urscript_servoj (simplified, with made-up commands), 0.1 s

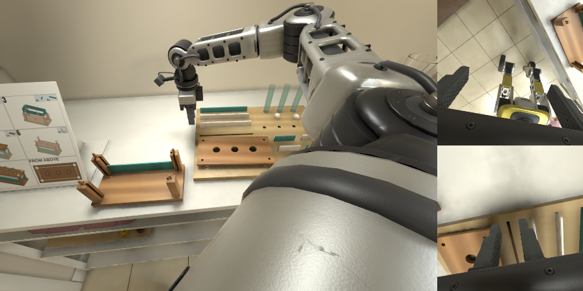R joints 95 60 -108 88 -86 76 -17, 473 -357 949, 0 1 -100, 70 -71 -1, 26. L joints 145 40 -112 101 132 -98 56, 365 171 1255, 0 0 -100, 0 -100 0, 110. Torso joints 463. Base. Head -49 48. Camera 91 -60 1334, 44 -51 -74, -76 -65 0
right: servoj([1.6602, 1.0430, -1.8917, 1.5332, -1.5056, 1.3284, -0.3049])
right: rq_move(195)
left: servoj([2.5253, 0.6935, -1.9538, 1.7621, 2.3108, -1.7132, 0.9813])
left: rq_move(0)
set_torso([0.463])
set_base([0.000, 0.000, 0.0000])
set_head([-0.8583, 0.8398])

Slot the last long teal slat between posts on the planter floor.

right: servoj([1.6492, 1.1037, -1.8797, 1.4247, -1.4925, 1.3405, -0.4729])
left: servoj([2.5243, 0.6937, -1.9545, 1.7636, 2.3099, -1.7123, 0.9819])
